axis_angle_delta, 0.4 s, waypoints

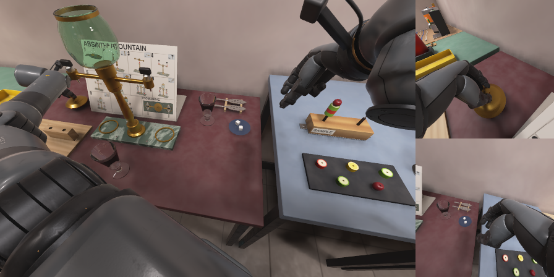R 446 51 328, -4 31 -95, 100 9 -1, 24, tips 17 26 124, 25 67 125, 6 67 125, -13 41 67. L 325 933 63, 42 4 -91, 10 -100 0, 13, tips 16 -31 123, 25 -60 125, 6 -60 124, -13 -41 59. Camera 115 41 540, 53 33 -78, 53 -85 0

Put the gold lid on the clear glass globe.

right position: 0.0 -0.1 0.0; gripper: 2.4; thumb: 0.0 -0.1 0.0; index: 0.0 0.0 0.0; middle: 0.0 0.0 0.0; ring: 0.0 0.0 -0.1
left position: -0.2 -2.5 8.1; rotation: -0.04 -0.13 -0.99 5.7; gripper: 0.0; thumb: 0.4 -2.3 -0.8; index: -0.1 1.3 -0.5; middle: 0.0 1.1 -0.4; ring: 0.0 -0.2 -0.2
